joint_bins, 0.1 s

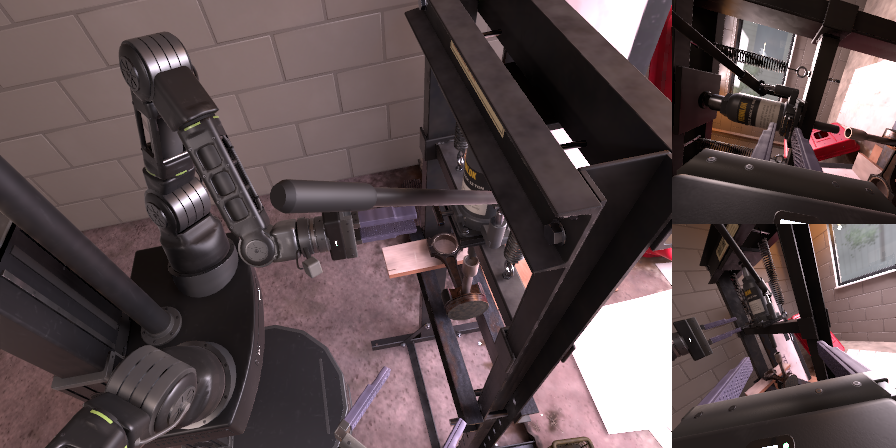R joints -56 -38 -90 127 46 48 57, 465 -286 1084, 70 71 -7, 71 -70 -7, 110. L joints -39 18 8 141 48 -75 53, 517 -7 1142, 100 -2 -2, -2 -1 -100, 28. Torso joints 543. Camera 418 -447 1726, -3 62 -78, 98 -13 -15

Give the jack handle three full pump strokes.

128 128 128 128 128 128 128 255 124 114 134 125 143 142 117 85 128
